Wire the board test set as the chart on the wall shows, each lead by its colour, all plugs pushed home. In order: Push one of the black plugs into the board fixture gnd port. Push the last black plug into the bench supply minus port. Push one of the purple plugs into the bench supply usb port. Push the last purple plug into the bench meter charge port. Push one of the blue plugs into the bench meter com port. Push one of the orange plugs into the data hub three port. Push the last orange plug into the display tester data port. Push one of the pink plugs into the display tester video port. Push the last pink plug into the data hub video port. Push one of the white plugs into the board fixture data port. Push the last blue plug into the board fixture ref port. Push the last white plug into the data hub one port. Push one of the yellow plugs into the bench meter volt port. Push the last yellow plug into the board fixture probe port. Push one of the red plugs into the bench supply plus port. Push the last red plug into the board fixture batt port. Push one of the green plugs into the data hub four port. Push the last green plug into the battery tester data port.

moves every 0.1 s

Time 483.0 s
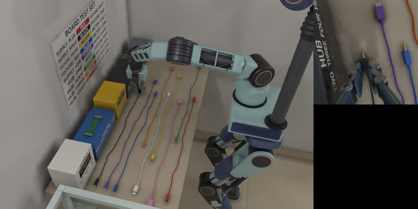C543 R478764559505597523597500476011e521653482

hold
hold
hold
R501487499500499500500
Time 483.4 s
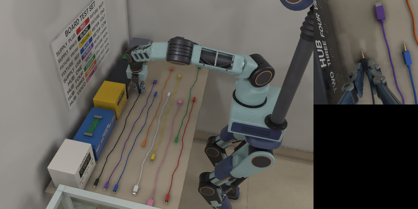C543 R478764559505597523597500476011e521653482

R502473496500496500500
R501465483500490500500
R499466468500485499500
R495476454501481499500
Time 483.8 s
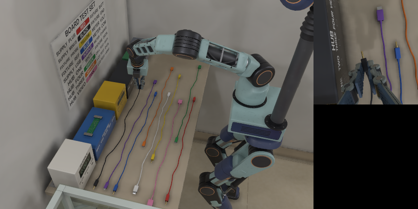C543 R478751552502597524600501490011e528641477

R492488447501478499500
R490495445501476499500e521486472
R490497446500476499500e520488476
R491498447500475500500e520487481
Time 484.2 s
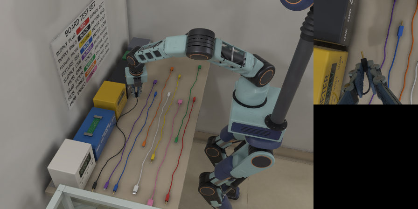C543 R475747532495597525598500520011e538634465

R490498447500474500500
R491498447500474500500
R491498449499475500500
R491498449499475500500
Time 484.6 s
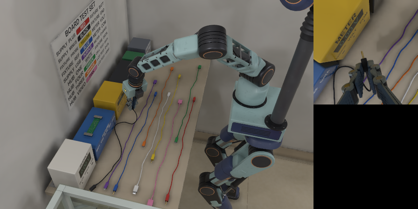C543 R471746506485597521580500560011e546628459

R490498448500475500500
R490498447500475500500
R490498446500476500500
R489497444500476501500e508499491
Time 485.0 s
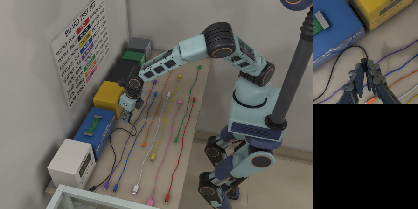C543 R467745486479597515556500583011e551626457

R488499444500478501500e505503489
R488504444499481500500
R488510450499486500500
R488519468499492500500
